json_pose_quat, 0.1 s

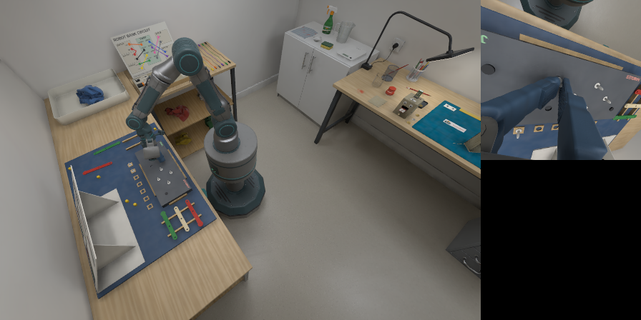R 413 -47 892, 0 30 -95, 0 95 30, 4. Base. Camera 399 710 1778, -31 -47 -83, -82 58 -2
{"arm": {"position": [0.413, -0.047, 0.892], "rotation": [0.000, -0.001, -0.988, -0.153], "gripper": 0.004}, "base": [0.000, 0.000, 0.000]}

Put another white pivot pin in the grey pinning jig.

{"arm": {"position": [0.413, -0.046, 0.887], "gripper": 0.000}}
